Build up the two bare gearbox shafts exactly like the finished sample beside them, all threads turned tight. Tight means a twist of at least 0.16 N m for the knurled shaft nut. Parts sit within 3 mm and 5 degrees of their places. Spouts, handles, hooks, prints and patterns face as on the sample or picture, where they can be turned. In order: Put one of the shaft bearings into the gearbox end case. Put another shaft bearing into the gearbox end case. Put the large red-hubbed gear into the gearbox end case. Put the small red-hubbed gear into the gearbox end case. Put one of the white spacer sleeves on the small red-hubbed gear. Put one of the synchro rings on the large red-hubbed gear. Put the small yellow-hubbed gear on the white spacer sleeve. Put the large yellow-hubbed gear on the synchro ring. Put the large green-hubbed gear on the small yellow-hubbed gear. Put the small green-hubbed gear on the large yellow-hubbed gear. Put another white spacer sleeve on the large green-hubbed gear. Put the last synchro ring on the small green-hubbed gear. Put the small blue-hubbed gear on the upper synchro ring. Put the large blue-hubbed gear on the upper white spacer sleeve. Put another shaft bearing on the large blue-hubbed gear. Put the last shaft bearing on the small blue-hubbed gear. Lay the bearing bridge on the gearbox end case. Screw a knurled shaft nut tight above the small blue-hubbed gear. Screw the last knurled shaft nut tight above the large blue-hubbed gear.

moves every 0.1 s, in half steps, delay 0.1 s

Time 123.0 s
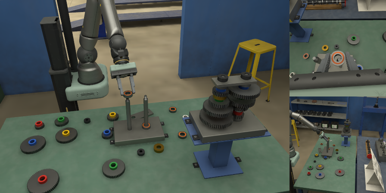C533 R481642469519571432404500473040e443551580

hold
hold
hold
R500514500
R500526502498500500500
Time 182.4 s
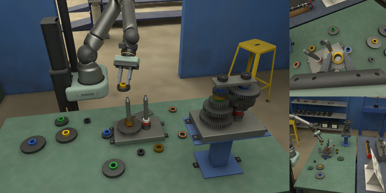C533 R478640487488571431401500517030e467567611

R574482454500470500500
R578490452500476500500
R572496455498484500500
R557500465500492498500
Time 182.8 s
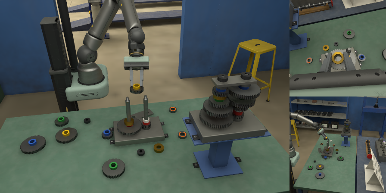C533 R495638476501571429400499499030e467564598

R539502478
R522502486
R511502494
R504500497498500500500
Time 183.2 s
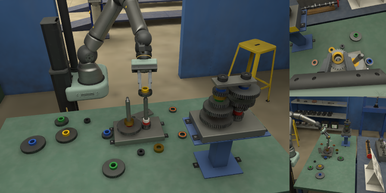C533 R501638472502571430400500497030e470565594

hold
hold
hold
R498514500
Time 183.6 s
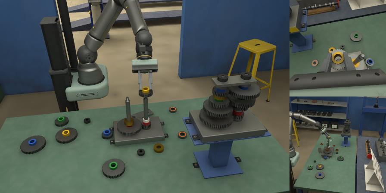C533 R501638472502571429400500497030e471565594

R498530500
R500542500
R498550500
R500564500
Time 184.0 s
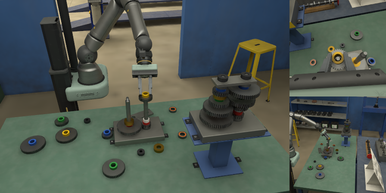C533 R501647472502571429400500497030e474568592

R500576500
R500582500
R498578500
R498564500
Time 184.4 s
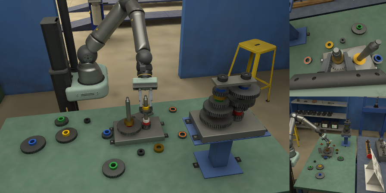C533 R500667472502570429400500497030e482574587

R500544502
R500528502
R500516500
hold
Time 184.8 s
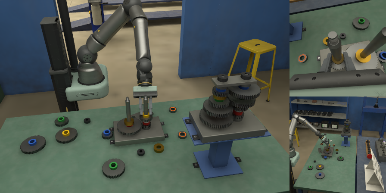C533 R501673472502571429400500497030e485577585

hold
R500500500500500500525
hold
hold
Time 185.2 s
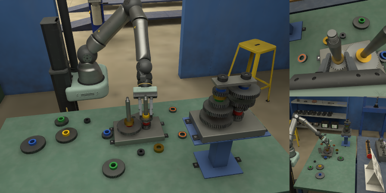C533 R501673472502570429400500497055e485577585

hold
R499500504
R495494519
R487486534500502500500
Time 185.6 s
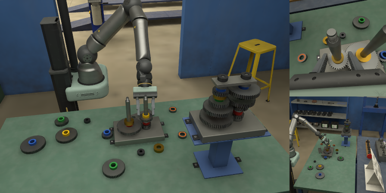C533 R500672474502570429400500497055e484576586

R461482548500510500500
R433484551500520502500
R408492534500528500500
R393502514500532500500
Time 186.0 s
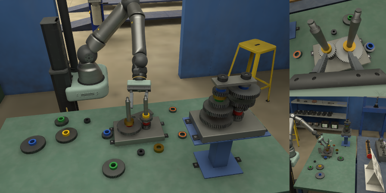C533 R483669484490571430401501514055e482576598

R386508497500532500500
R387512491500532502500
R388514483500534502500
R390516480500534500500
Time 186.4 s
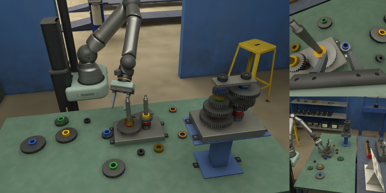C533 R461672482475571434406500535055e484577594

R389518479500532500500
R391518476500532500500
R393520476500530500500
R395524476500530500500
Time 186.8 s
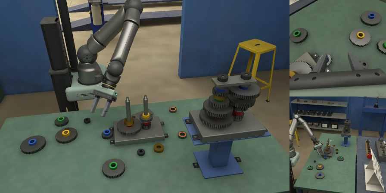C533 R437676477460571442418500557055e487579578

R395528476500530500500
R399530475500528502500
R403536472500526500500
R411542473500522500500
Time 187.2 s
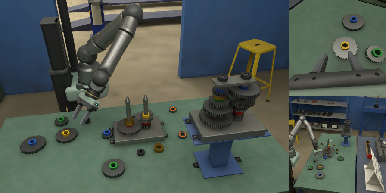C533 R414683471448571452432500573055e486583555

R432546478500514500500
R461546482500508500500
R482534491
R495522497
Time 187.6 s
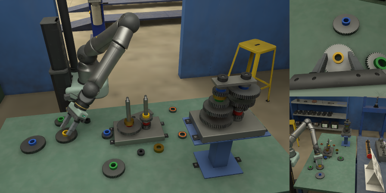C533 R404692468444571456438500578055e482588539

hold
hold
R500500502
hold
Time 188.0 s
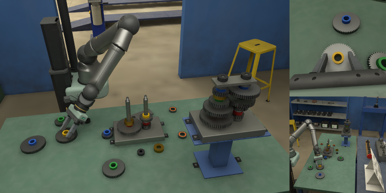C533 R404694468445571456438500578055e482588538

R500500500500500500460
R500500500500500500460
R500500500500500500460
R500500500500500500490
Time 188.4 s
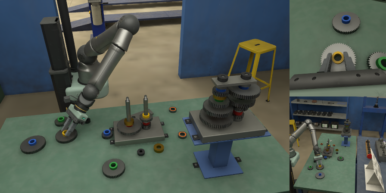C533 R404694468444571456438500579030e482588538

R502496500500500500490
R509482505500498500490
R516460510
R525432516500498500500
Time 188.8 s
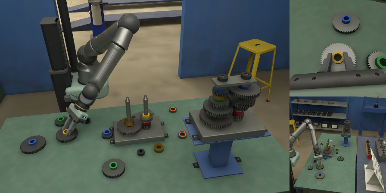C533 R406688469445571456437500578030e483586543

R536410521500496500500
R542400524498492500500
R546398523498486502500
R549400519498480502500
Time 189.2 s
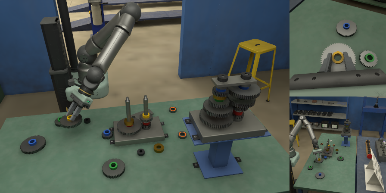C533 R414670474448572453432500574030e484577566

R553402516498476500500
R554412508498470500500
R557424501498464502500
R552440498498462502500
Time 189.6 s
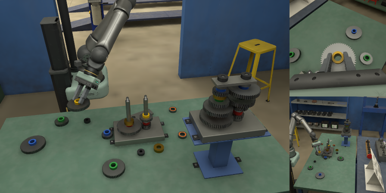C533 R428649476462571441415500553030e475567586

R548452497498462500500
R547462493498462500500
R553466492498462500500
R566468492498462500500
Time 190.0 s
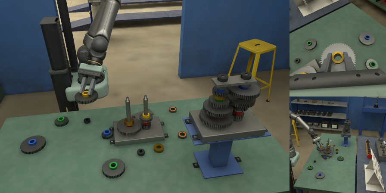C533 R439642474481571432404500526030e459558594

R580470492500464500500
R595476487500466500500
R607482488498470500500
R610490489498480500500
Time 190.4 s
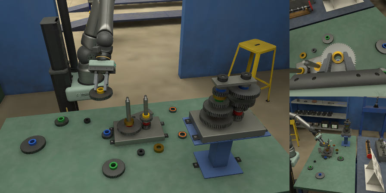C533 R461638472498571430400500502030e451555593

R608496490498486500500
R588500491
R566500494500496500500
R542500496
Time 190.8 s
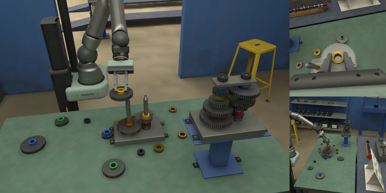C533 R478638470502571430400500497030e459558591

R524500498
R510498500
hold
hold
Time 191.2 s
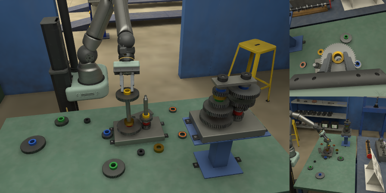C533 R481639469502571430400500497030e461559591

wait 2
R498510500498500498500
R498524502
R496532503498500500500
R498538502
